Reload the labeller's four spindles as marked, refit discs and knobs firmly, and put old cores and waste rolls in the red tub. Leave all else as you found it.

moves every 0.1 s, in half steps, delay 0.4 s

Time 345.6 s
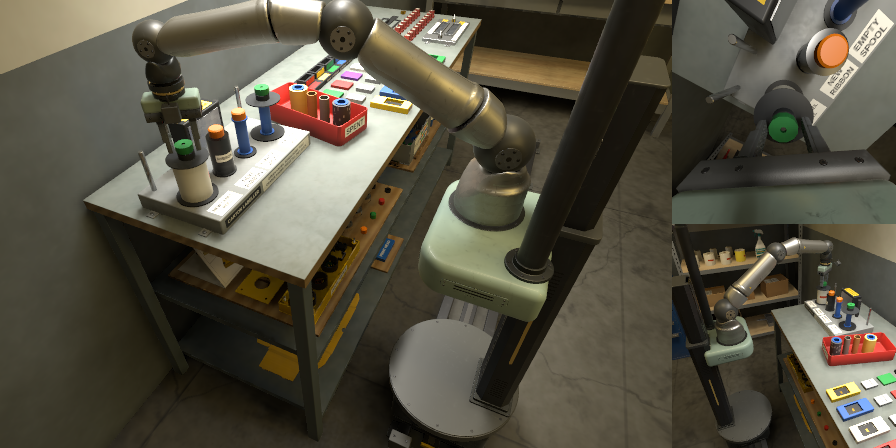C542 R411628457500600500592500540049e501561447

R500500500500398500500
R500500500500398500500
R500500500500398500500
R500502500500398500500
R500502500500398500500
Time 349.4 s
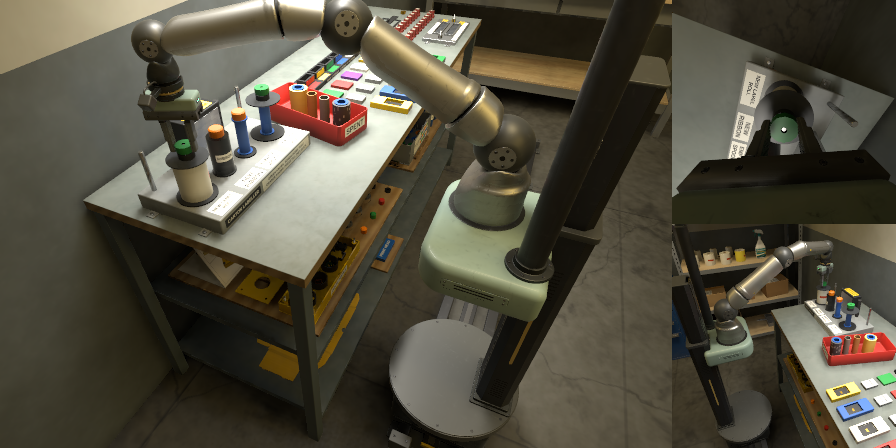C542 R411628457500600500402500520036e501564458

R503502500500600500500
R503502500500598500500
R503502500500598500500
R503502500500600500500
R503502500500600500500
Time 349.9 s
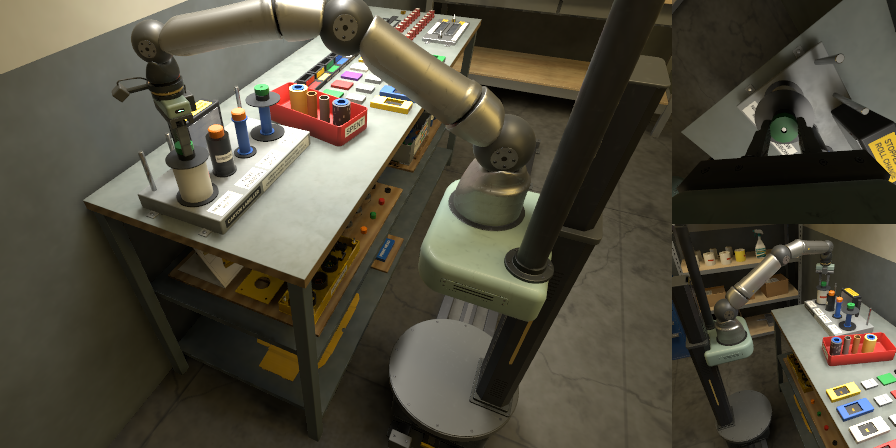C542 R411628457500600500468500595036e501563454

R503502500500600500500
R503502500500596500500
R503502500500576500500
R501502499500556500500
R501502499500548500500
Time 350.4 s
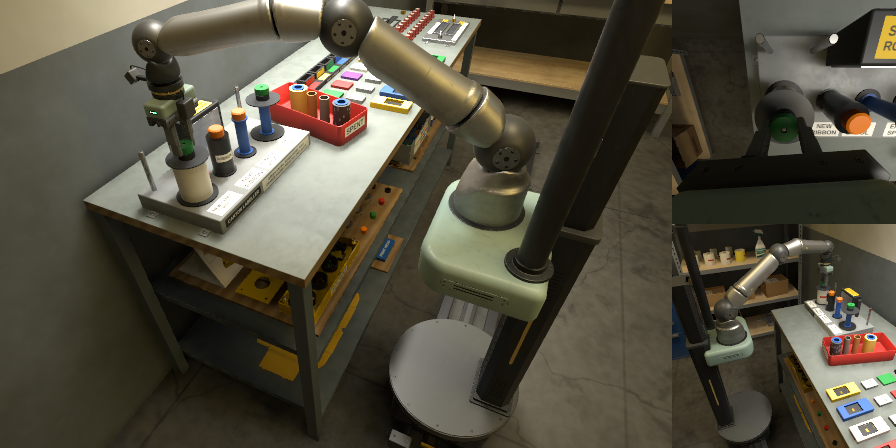C542 R411628457500600500550500586036e501562450

R501502499499544499500
R501502499499528499500
hold
R501502499500508500500
hold
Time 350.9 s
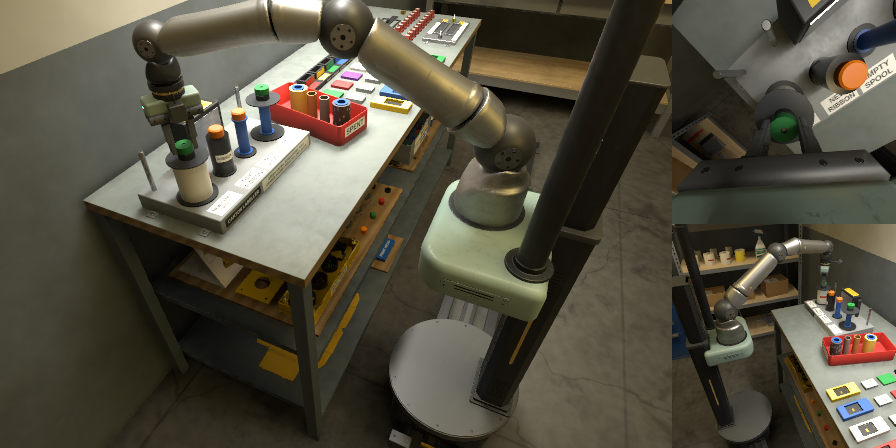C542 R411628457499600500588501547036e501562447

hold
R500500500500500500500
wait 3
R500500500500500500518
hold
hold
